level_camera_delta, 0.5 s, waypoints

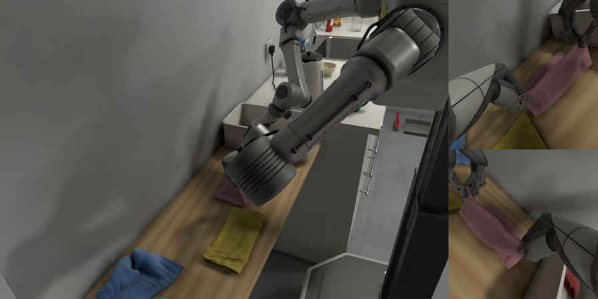R 94 713 1104, 4 99 -9, -99 6 14, 0, tips 18 48 132, 18 62 136, 6 58 134, -11 54 132. L 12 714 921, 9 100 3, 76 -5 -65, 0, tips 18 -47 132, 19 -61 136, 6 -56 134, -11 -53 131. Camera 818, -3 54 84, 100 6 0

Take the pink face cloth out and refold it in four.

R472535519499503498500t503526486i503479491m500494497r500500500 L463534519498500499500t503473486i503520491m500507496r500500500
